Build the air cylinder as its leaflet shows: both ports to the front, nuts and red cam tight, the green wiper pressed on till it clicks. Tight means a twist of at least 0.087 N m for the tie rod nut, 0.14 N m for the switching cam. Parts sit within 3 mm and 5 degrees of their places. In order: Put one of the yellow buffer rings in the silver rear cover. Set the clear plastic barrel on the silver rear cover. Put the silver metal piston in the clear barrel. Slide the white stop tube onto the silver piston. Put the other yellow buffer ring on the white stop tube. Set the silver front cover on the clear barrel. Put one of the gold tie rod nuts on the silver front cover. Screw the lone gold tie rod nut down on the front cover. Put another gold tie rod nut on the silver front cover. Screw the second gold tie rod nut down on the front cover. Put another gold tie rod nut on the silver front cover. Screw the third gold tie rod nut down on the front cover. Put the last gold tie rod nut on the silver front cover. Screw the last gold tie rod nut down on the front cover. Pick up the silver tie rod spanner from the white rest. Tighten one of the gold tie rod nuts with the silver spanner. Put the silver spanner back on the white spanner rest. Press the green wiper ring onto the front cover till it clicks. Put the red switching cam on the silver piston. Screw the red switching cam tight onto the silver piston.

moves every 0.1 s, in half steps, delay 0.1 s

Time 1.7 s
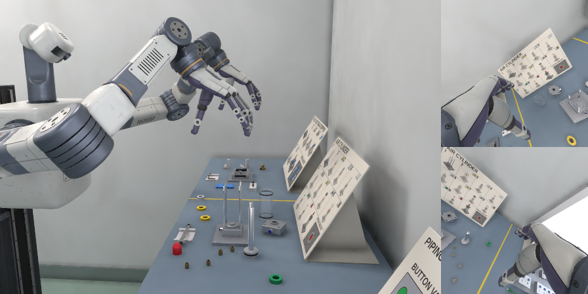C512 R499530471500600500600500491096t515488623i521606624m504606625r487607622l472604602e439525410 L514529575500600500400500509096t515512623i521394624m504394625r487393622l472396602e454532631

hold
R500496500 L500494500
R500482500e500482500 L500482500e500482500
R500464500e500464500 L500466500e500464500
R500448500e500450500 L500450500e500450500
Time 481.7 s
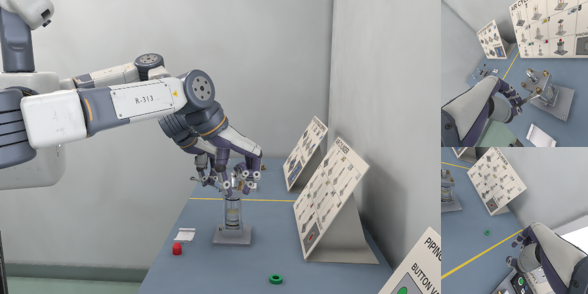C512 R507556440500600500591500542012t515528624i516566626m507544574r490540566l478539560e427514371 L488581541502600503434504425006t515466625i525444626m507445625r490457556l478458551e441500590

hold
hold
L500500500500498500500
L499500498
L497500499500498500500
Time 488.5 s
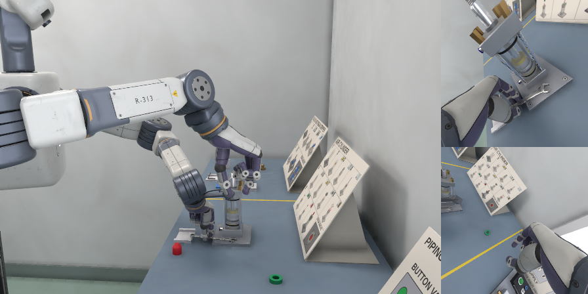C512 R507556440500600500591500542012t515528624i516566626m507544574r490540566l478539560e427514371 L487619527501600504481505402006t515465624i524444625m507443625r490460563l479461557e444550570

L502476499m499506497l500500498
L500478500r500500497l500500498e507480503
L500482500l500500498e507480503
Lr500499497l500499498e506486498
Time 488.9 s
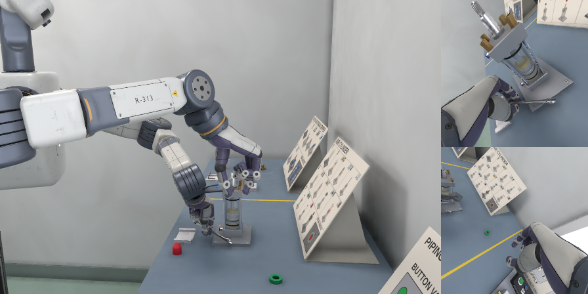C512 R507556440500600500591500542012t515528624i516566626m507544574r490540566l478539560e427514371 L487615527502600504481505402000t515455621i523449624m506447623r490460560l479460554e445547571

Lt501499500i499501500m500501500l500499498
Lt500509503i500495502m500501502r500500507l500501507
hold
Lm500502501
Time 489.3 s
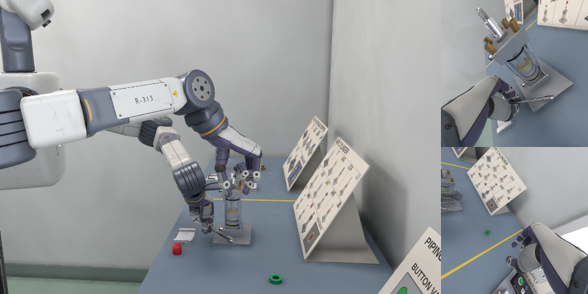C512 R507556440500600500591500542012t515528624i516566626m507544574r490540566l478539560e427514371 L487614527501600505480505402000t515460623i523446625m506448625r491460562l479461557e445546571

Lt500496499i500502499m500500499l500500501
Lt501489497i499506498m500502498r500499498l500500497
Lt501485495i499507497m500504497r500500497l501500497
Li499505498
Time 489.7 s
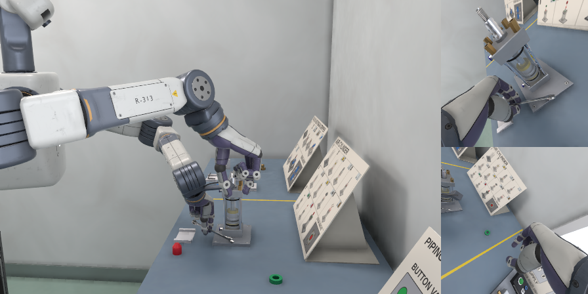C512 R507556440500600500591500542012t515528624i516566626m507544574r490540566l478539560e427514371 L487614527501600504480505402000t515459623i523447624m506448624r490460565l479461559e445546571

Lt501494498i500503499m500502499r500500497l501499498
Lm499503499l501500498
L500504500t500494498r500500497l500500498
L500510500i499503499r500500497l500500498
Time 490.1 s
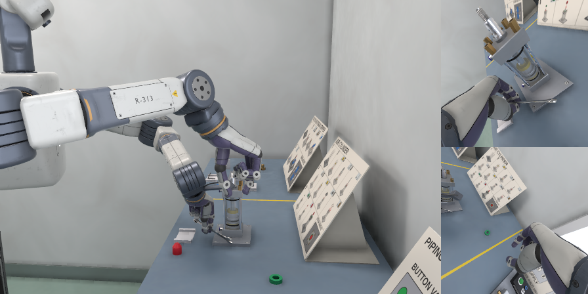C512 R507556440500600500591500542012t515528624i516566626m507544574r490540566l478539560e427514371 L487614527501600504480505402000t516456622i523448624m506449624r491459561l479460555e445546571

L500516500t500493497i499504499l500500498
L500520500m500503498r499499497l500499498e493522497
L500520500t501493497m500504498l500499498e492526496
L498516501t501493497e492526498
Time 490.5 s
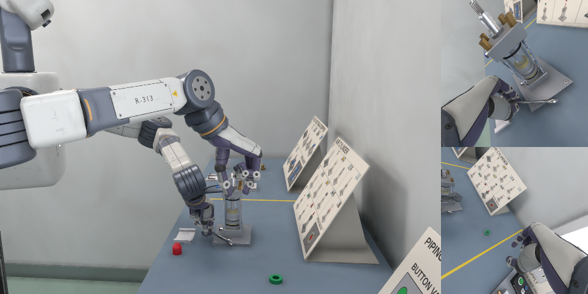C512 R507556440500600500591500542012t515528624i516566626m507544574r490540566l478539560e427514371 L487617527501600504480505402000t516455622i523449624m506449624r490459558l479460552e444550570

L500508500r500499499l500499499
hold
Lr500498499
L500500500
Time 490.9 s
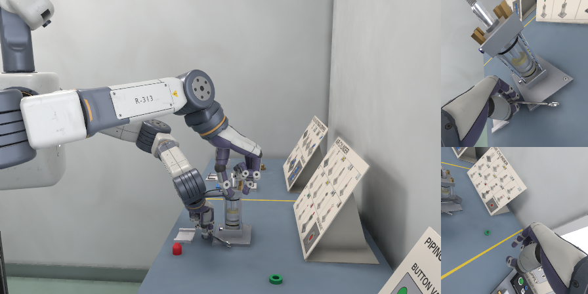C512 R507556440500600500591500542012t515528624i516566626m507544574r490540566l478539560e427514371 L487619527501600504480505402000t516455622i523450624m506449624r490458556l478459551e444551570

hold
Lt500497499i500501499m500502499
Lt501500500i500501500m500501500r500501500
Lt500502500i500498500m500498500
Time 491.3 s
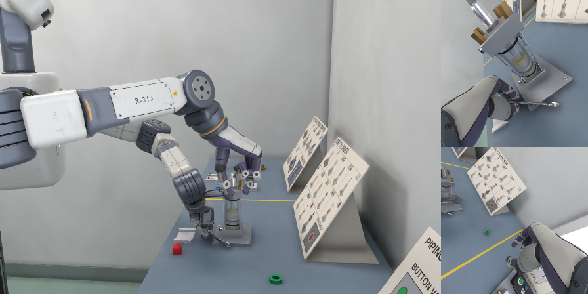C512 R507556440500600500591500542012t515528624i516566626m507544574r490540566l478539560e427514371 L487619527502600504480505402000t516455622i523449624m506449624r490457556l478459551e444552570

Lt500504500i500495500m500494500r500501501
Lt500512501i500488501m500487501r500501502l501502503
Lt500513502i501488501m500488501r500501506l500502505
Lt499511502i500491501r500501505
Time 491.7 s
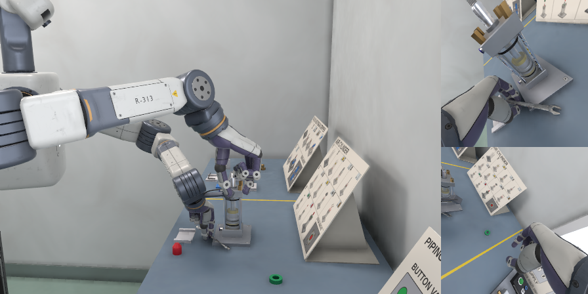C512 R507556440500600500591500542012t515528624i516566626m507544574r490540566l478539560e427514371 L487619527502600504480505402014t516466623i524438625m506437625r490459559l479460554e444552570

hold
Lr500500502l501500502
Lm501499500r500500502
L500498500t500501500r500500502l500500502
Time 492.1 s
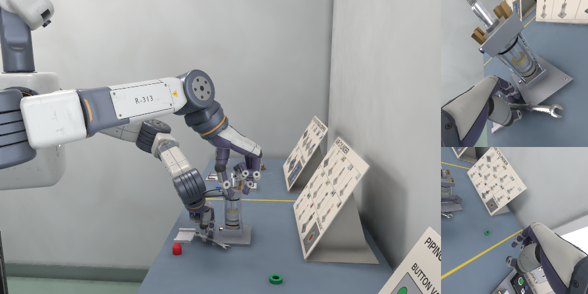C512 R507556440500600500591500542012t515528624i516566626m507544574r490540566l478539560e427514371 L487619527502600504480505402022t515472624i524434625m506434625r490459563l479461557e444551570

L500496500r500500502l500500502
L500488500r500500502
L500480500
L500474500
